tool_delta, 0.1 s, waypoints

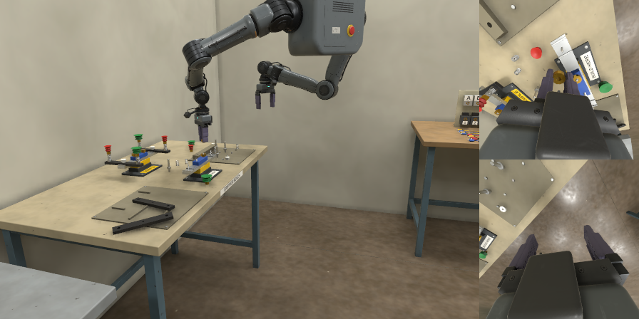R 138 273 2007, 0 100 0, 78 0 62, 94. L -189 391 1733, 0 100 0, 51 0 -86, 25. Base. Camera 544, -1 28 96, 100 3 0

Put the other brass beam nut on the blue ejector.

R500499501500500500500 L500501500500500501487 B482524577
